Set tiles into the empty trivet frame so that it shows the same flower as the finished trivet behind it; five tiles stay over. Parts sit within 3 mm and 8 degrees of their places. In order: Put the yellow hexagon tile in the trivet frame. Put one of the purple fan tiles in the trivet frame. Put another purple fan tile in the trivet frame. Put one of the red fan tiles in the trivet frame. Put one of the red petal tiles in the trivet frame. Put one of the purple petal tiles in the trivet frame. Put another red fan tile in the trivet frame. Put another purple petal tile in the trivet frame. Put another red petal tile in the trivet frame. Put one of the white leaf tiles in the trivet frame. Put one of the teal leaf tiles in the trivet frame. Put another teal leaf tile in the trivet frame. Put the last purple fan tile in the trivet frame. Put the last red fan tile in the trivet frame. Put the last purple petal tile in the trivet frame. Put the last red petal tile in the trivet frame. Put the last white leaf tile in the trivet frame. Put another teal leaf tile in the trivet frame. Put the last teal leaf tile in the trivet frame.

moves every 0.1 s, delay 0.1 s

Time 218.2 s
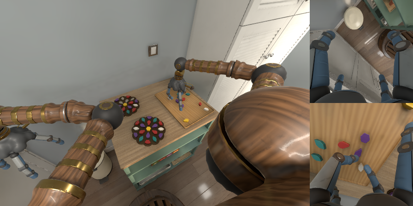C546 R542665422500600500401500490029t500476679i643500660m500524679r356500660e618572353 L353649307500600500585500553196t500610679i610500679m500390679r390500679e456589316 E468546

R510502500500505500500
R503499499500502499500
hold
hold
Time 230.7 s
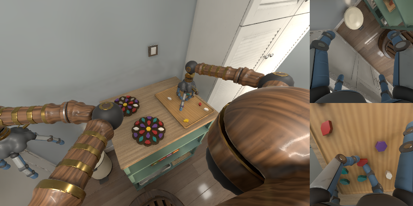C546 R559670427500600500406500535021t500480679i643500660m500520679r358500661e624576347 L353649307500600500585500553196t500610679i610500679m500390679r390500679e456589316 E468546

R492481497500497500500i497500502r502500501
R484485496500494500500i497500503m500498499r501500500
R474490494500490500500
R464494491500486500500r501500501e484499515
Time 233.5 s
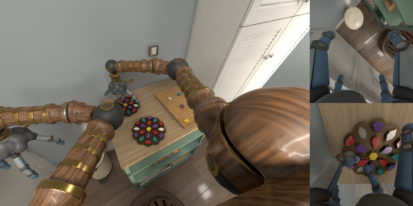C546 R431667420501600499473499404021t500480679i639500663m500520679r361500664e526578380 L354649306500600500585500553196t500610679i610500679m500390679r390500679e458589316 E468546

R500498499
R500499499501500500500
hold
hold
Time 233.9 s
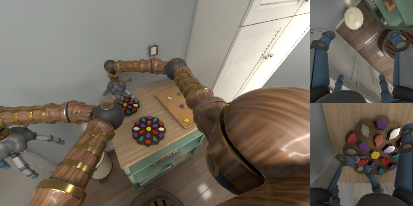C546 R431667420500600500474500404021t500480679i639500663m500520679r361500664e526578380 L354649306500600500585500553196t500610679i610500679m500390679r390500679e457588316 E468546

R500502498500501500500
R501505498
R501506498500501500500
R500505498
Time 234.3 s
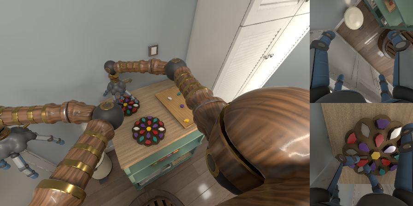C546 R431669420500600500473500404021t500480679i639500663m500520679r361500664e526579380 L354649306500600500585500553196t500610679i610500679m500390679r390500679e457588316 E468546

R499504498
hold
hold
hold
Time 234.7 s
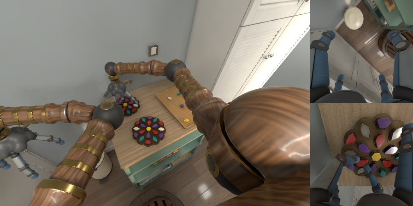C546 R431670420500600500472500404021t500480679i639500663m500520679r361500664e526580380 L354649306500600500585500553196t500610679i610500679m500390679r390500679e457588316 E468546

R500499498
R500500498
R500502498
R500502498
R500501498
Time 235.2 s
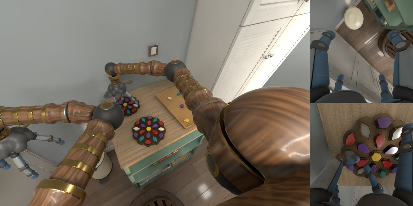C546 R431671420500600500472500404021t500480679i639500663m500520679r361500664e526581380 L354649306500600500585500553196t500610679i610500679m500390679r390500679e457588316 E468546

hold
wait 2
Rt500501499m500499499
Rt500501500m500499500
Rt500499500m500501500
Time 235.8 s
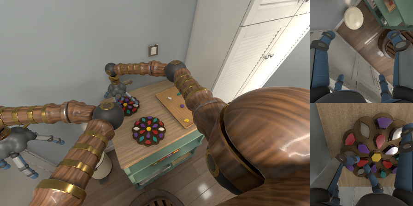C546 R431672420500600500472500404022t500479679i639500663m500521679r361500664e526581380 L354649306500600500585500553196t500610679i610500679m500390679r390500679e457588316 E468546

Rt500498500m500502500
Rt500497500m500503500
Rt500497500m500503500
Ri503500498m500502500r497500497
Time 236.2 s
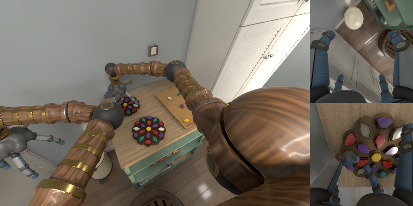C546 R431671420500600500472500404027t500477679i639500663m500523679r361500664e526581380 L354649306500600500585500553196t500610679i610500679m500390679r390500679e457588316 E468546

hold
Rr497500498
hold
R500495499t500498500
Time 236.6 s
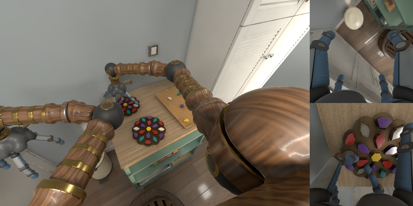C546 R431671420500600500472500404028t500476679i641500662m500524679r357500660e526581380 L354649306500600500585500553196t500610679i610500679m500390679r390500679e457588316 E468546

R500487499
R502482499t500499500i503500497r500500499
R508482499500501500500t500501500i504500496r498500498
R518486500500502500500i505500496r496500496e513491503
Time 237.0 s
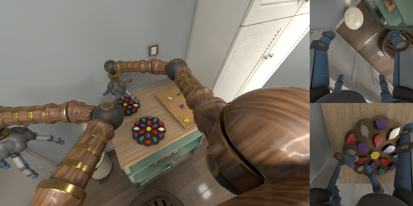C546 R432665420500600500472500404030t500475679i640500663m500524679r360500663e528578381 L354649306500600500585500553196t500610679i610500679m500390679r390500679e457588316 E468546

R529490502500503500500i503500497r495500496
R540494503500505500500i503500497m500499500r495500496
R548497503500506500500i505500496r495500496
R552499504499506500500i505500496e542499500
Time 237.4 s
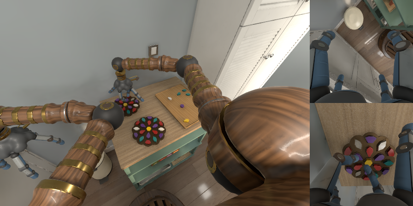C546 R449663422500600501465501406028t500476679i639500663m500524679r355500659e545576382 L354649306500600500585500553196t500610679i610500679m500390679r390500679e457588316 E468546

R552499504499505500500e541499498
R552498504500505499500i505500496e541499496
R552499504500506499500e541499494
R552499504499506499500e540498492
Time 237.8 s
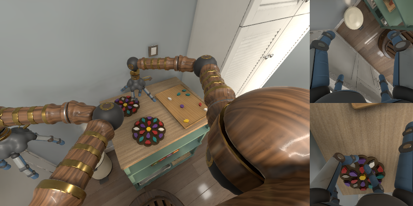C546 R472663424500600501457501410028t500476679i645500659m500523679r354500657e565574380 L354649306500600500585500553196t500610679i610500679m500390679r390500679e457589316 E468546

R552499504499506499500e537501491
R552499504500506500500e538501489
R552499504500506500500e538500487
R553499504500505499500e536499486
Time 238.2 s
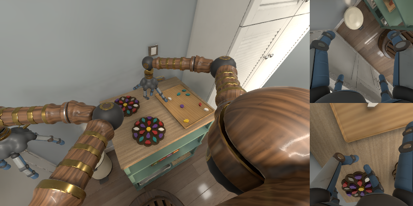C546 R495664426500600500449500414028t500476679i645500659m500523679r354500657e584574374 L354649306500600500585500553196t500610679i610500679m500390679r390500679e456589316 E468546

R552499504499505499500e534500485
R552499504499506500500e533500484
R552499504500506500500e529499485
R547501504500505499500
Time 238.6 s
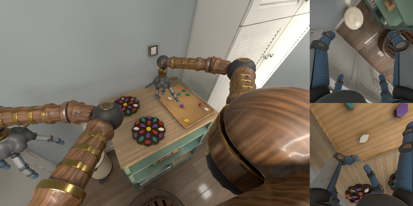C546 R518663428500600500442500418028t500476679i645500659m500523679r354500657e600572366 L353649306500600500585500553196t500610679i610500679m500390679r390500679e456589316 E468546

R539504503500505499500
R527505501
R514503500
R505500500500501500500
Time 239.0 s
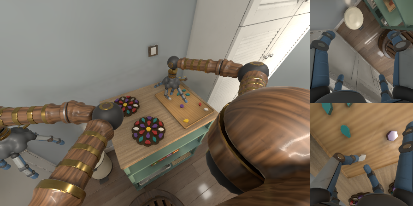C546 R530665430500600500439500421028t500476679i645500659m500523679r354500657e607574362 L353649307500600500585500553196t500610679i610500679m500390679r390500679e456589316 E468546

hold
hold
hold
R499505496t500501500m500499500
R498511495t500502499i500500499m500497499r503500502e495506503
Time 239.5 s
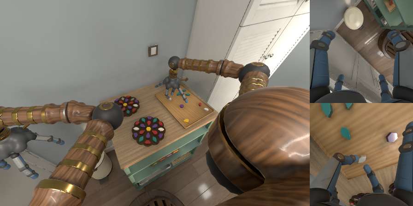C546 R531666430500600500438500422028t500476679i645500659m500523679r354500657e608575362 L353649306500600500585500553196t500610679i610500679m500390679r390500679e456589316 E468546

R498513496t500502500i502500498m500499500r501500500e495506503
R499510498r499500499
R500507498
R500503499
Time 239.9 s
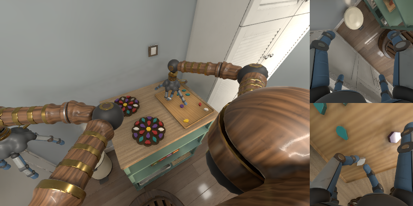C546 R530671429500600500438500422025t500478679i643500660m500522679r354500657e607577362 L353649306500600500585500553196t500610679i610500679m500390679r390500679e456589316 E468546

hold
hold
hold
Rt500505500i502500498m500495500
hold
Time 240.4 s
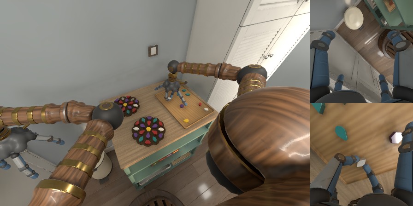C546 R530672429500600500438500422023t500479679i644500659m500522679r354500657e607577362 L353649306500600500585500553196t500610679i610500679m500390679r390500679e456589316 E468546

Rt500506500m500494500
Rt500502499m500498499r501500501
Ri501500499m500497498r503500503
Rr505500504
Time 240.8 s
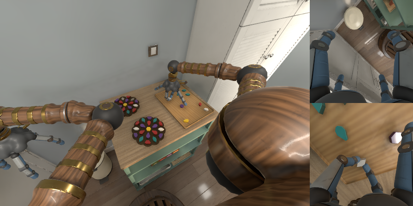C546 R530672429500600500438500422018t500482679i643500660m500519680r354500658e607577362 L353649306500600500585500553196t500610679i610500679m500390679r390500679e456589316 E468546

R500495498i500500499r505500504
R500487498i500500499r504500503
R497482498
R491481498500499500500
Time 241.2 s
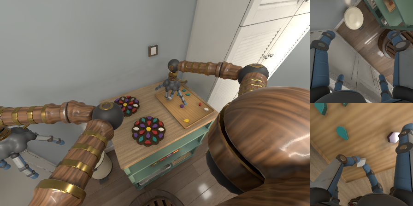C546 R530668429500600500438500422018t500481679i638500665m500519679r359500662e607575362 L353649306500600500585500553196t500610679i610500679m500390679r390500679e456589316 E468546

R481484497500497500500
R471490495500495499500i505500496r501500501e480496513
R461495494500494499500e474497516
R452497493500493500500e467500519
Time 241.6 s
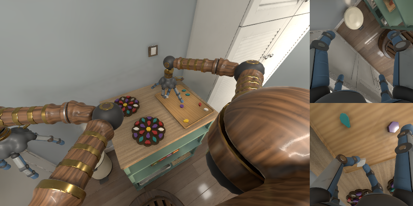C546 R518664427501600500443500418018t500481679i639500664m500519679r360500662e600573366 L353649307500600500585500553196t500610679i610500679m500390679r390500679e456589316 E468546

R448498492500493500500e465504518
R448498492500492500500e462503518
R449499492500492501500e460505517
R448499492501492501500e458505516
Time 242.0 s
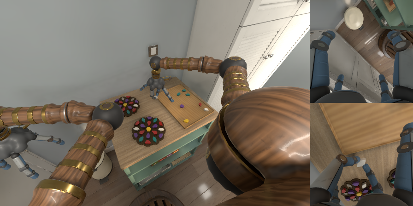C546 R496664425500600499453500412018t500481679i641500662m500519679r360500663e585573374 L353649306500600500585500553196t500610679i610500679m500390679r390500679e456589316 E468546

R448498492501492500500e457505514
R448499491500492500500e455506513
R448499491500492501500e455504511
R449499492501493501500e455502509
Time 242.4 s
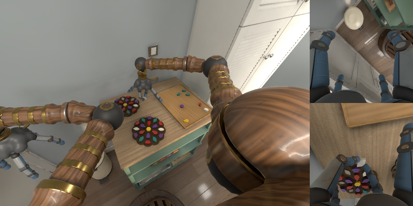C546 R473663422500600499465499406018t500481679i641500662m500519679r360500663e566574380 L354649306500600500585500553196t500610679i610500679m500390679r390500679e457589316 E468546

R449498492501493500500
R448498492501492500500
R448499492500492501500
R448499492500492501500e450503500
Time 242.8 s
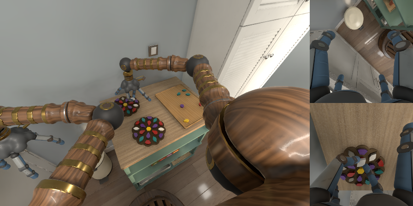C546 R450663419500600499476500403018t500481679i641500662m500519679r360500663e546576382 L354649306500600500585500553196t500610679i610500679m500390679r390500679e457589316 E468546

R449501491501492500500
R448504491501492500500
R453507492501493501500
R461507494501494501500e457506492
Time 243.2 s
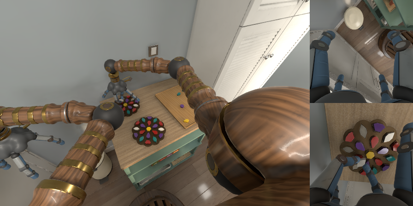C546 R428665416501600499487499401018t500481679i641500662m500519679r360500663e525578380 L354649306500600500585500553196t500610679i610500679m500390679r390500679e457589316 E468546

R474505496501496501500
R486502497
R496500498
R499499498
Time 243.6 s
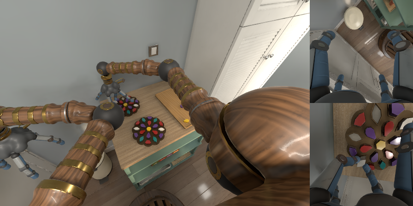C546 R421667415500600500491500400018t500481679i641500662m500519679r360500663e517579378 L354649306500600500585500553196t500610679i610500679m500390679r390500679e458589316 E468546

hold
hold
R500502497
R500505496500501500500
R501506497
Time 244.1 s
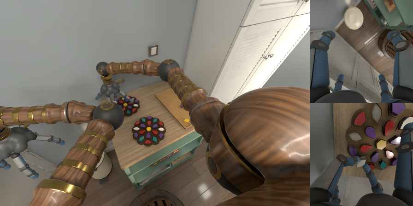C546 R420668415500600500491500400018t500481679i641500662m500519679r360500663e517580378 L354649306500600500585500553196t500610679i610500679m500390679r390500679e457589316 E468546

R501505498
R500504498
hold
hold
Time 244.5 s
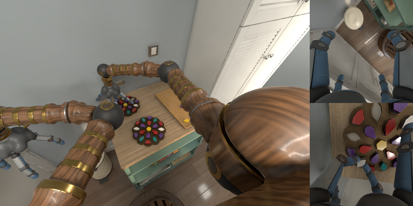C546 R421671414500600500490500401018t500481679i641500662m500519679r360500663e517581378 L354649306500600500585500553196t500610679i610500679m500390679r390500679e457589316 E468546

hold
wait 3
R501499499
hold
R500498499
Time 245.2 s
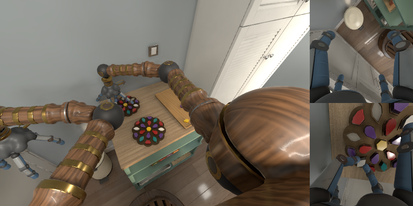C546 R421671415500600500490500401018t500481679i641500662m500519679r360500663e518581378 L354649306500600500585500553196t500610679i610500679m500390679r390500679e457589316 E468546

hold
hold
R500500498
hold
R500502499
